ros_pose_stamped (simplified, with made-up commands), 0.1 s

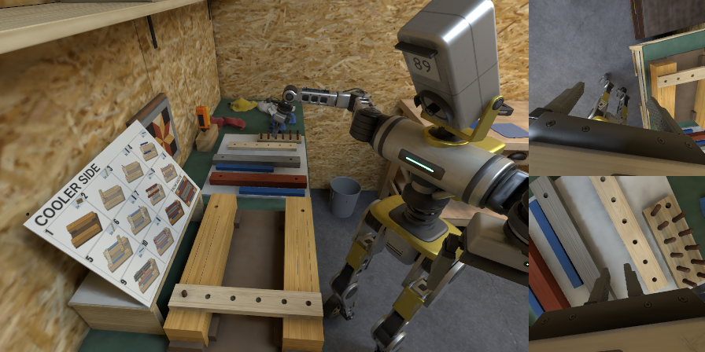R 89 -690 138, 20 -25 -95, -78 -63 0, 26. L 387 263 389, 0 0 -100, 46 -89 0, 110. Base. Camera 729 268 737, -41 -69 -60, -85 52 -1
right_pose: {position: {x: 0.0894, y: -0.6895, z: 0.1379}, orientation: {x: 0.891, y: -0.425, z: 0.146, w: 0.069}}
right_gripper: {position: 0.0255}
left_pose: {position: {x: 0.3872, y: 0.2634, z: 0.3890}, orientation: {x: -0.971, y: -0.238, z: 0.001, w: 0.002}}
left_gripper: {position: 0.1100}
base: {forward: 0.0000, left: 0.0000, turn_left: 0.000}

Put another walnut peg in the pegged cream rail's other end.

right_pose: {position: {x: 0.0484, y: -0.7263, z: 0.1301}, orientation: {x: 0.882, y: -0.444, z: 0.138, w: 0.070}}
